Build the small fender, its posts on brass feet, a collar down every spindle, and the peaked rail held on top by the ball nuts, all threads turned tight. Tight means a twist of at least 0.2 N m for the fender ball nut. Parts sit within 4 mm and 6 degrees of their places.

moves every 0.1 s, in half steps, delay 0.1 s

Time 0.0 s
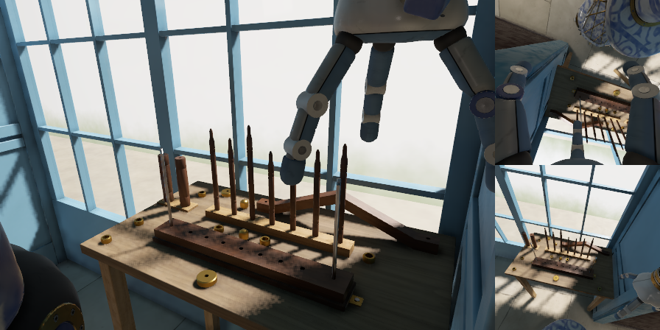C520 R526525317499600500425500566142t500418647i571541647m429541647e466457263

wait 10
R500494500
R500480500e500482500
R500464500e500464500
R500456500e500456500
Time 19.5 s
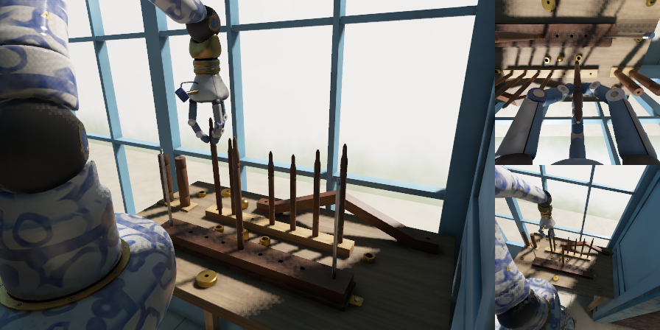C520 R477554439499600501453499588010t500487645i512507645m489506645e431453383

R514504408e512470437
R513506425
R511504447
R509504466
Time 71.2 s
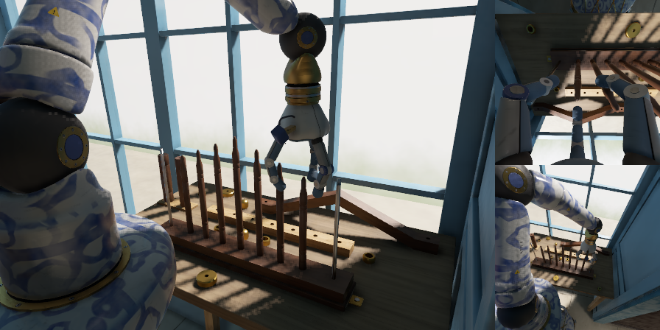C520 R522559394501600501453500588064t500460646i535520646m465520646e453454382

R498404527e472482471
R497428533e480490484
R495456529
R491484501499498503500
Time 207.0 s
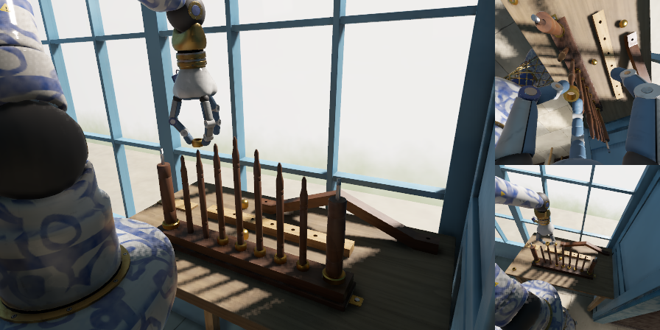C520 R472550428501600504600499507056t500477646i555532647m482511646e419453374

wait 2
R498504501495500503500
R498510501493500507500
R499518503493500507500
R501522502492500505500
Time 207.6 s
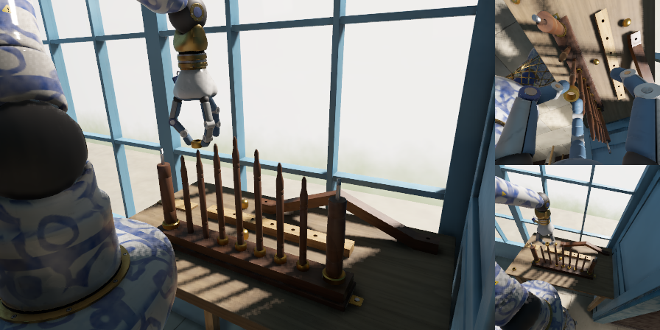C520 R471552429498600500600502507056t500477646i555532647m482511646e419455378

R501524502482500509500
R502524503473500513500
R504520507464500518500
R503514505461500521500
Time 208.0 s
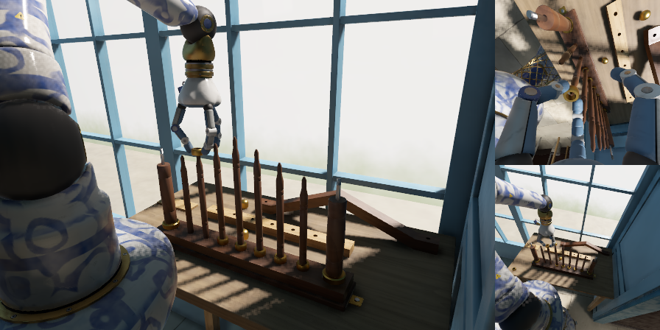C520 R471557429490598484599511506056t500477646i555532647m482511646e422463392

R503510505459500522500e533570581
R502508503459500522500
R502510503459500522500
R503510501459502522500
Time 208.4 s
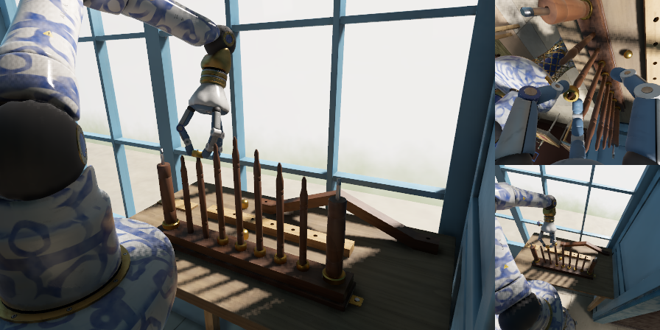C520 R471559429476586455596527500056t500477646i555532647m482511646e430478408

R501516502464502518500
R500522500471500514500
R500532500482500509500
R500544500493500504500
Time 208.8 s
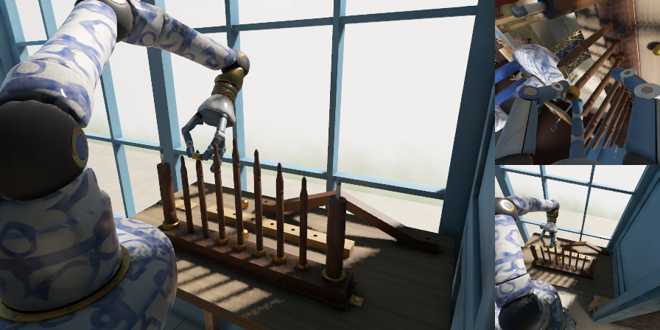C520 R471562429466569436592538492056t500477646i555532647m482511646e438491416

R500562500
R500576500e502542518
R500588500500500500500e504554521
R500596500e507558519
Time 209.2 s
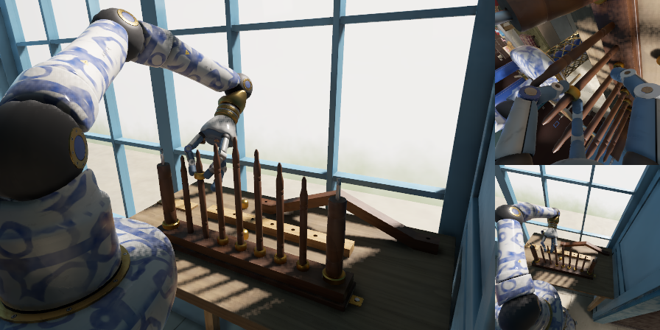C520 R471576429465567435592539491056t500477646i555532647m482511646e439501420

R500598500e510556515
R500592500e510554512
R500576500e509550511
R500560500
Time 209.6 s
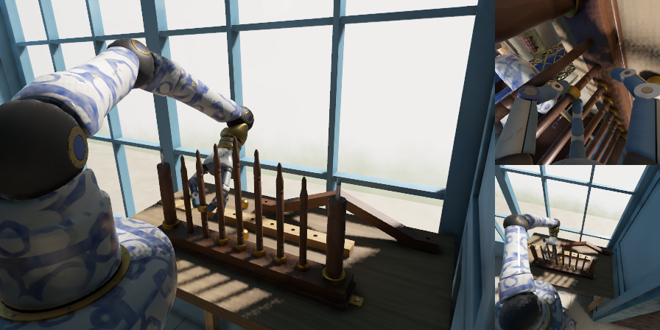C520 R471597429465567434592539491056t500477646i555532647m482511646e442514423

R500540500
R500526500
hold
R500504500
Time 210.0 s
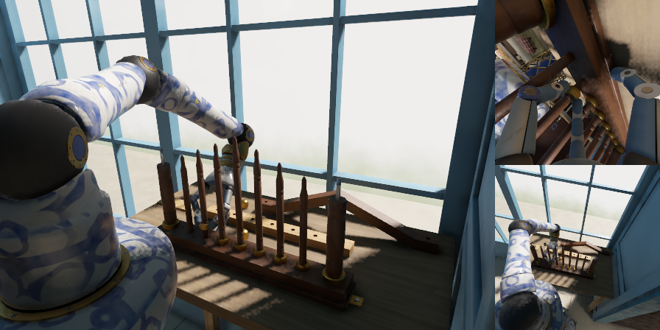C520 R471605429465567435592539491056t500477646i555532647m482511646e443518424

hold
hold
Rt500498501m498501500
Rt500496501m496502500
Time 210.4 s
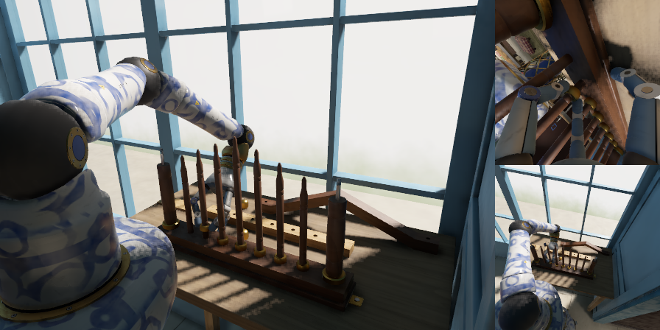C520 R471605429465567435592539491057t500477646i555532647m481511646e443518424

Rt500495502m496502500
Rt500497501
Rt500501500m501500500
Rt500503499m502499500
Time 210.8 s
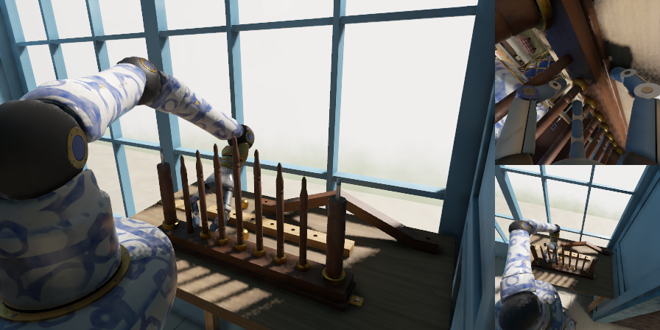C520 R471605429465567435592539491062t500473648i555532647m478513646e443518424

hold
hold
hold
hold
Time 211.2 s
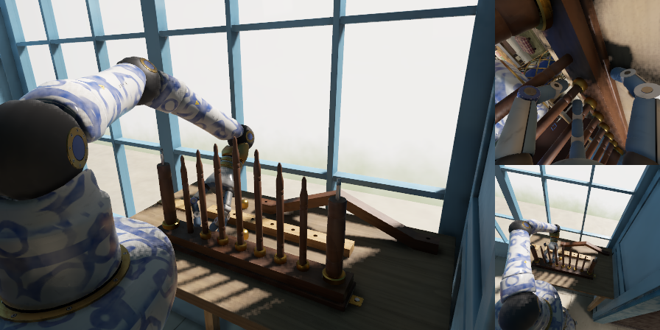C520 R471605429465567435592539491059t500475647i555532647m480512646e443518424

R507484515
R517466530
R519448540502500499500
R515432545503500498500
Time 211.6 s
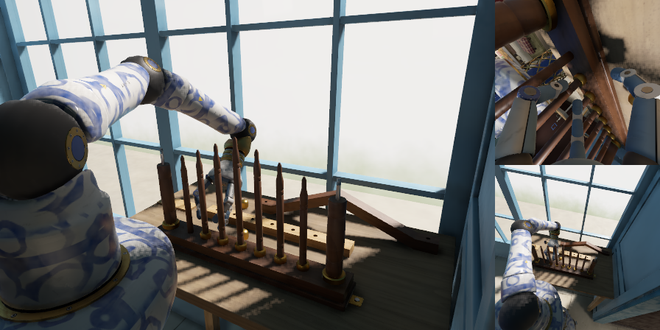C520 R474599434465568435592539491059t500475647i555532647m480512646e446516423

R502412547510502493500
R488396544518502488500e466426488
R468392539524502485500
R452396536526502485500
